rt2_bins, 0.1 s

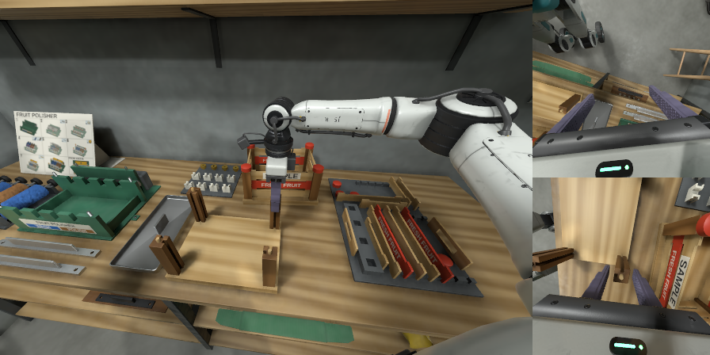R 510 -189 146, 0 0 -100, 90 -44 0, 54. L 381 381 298, 0 0 -100, 0 100 0, 128. Base. Camera 152 -29 526, 75 -27 -60, -34 -94 0

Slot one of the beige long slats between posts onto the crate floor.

0 128 123 142 128 128 128 218 128 128 128 128 128 128 0 128 128 128
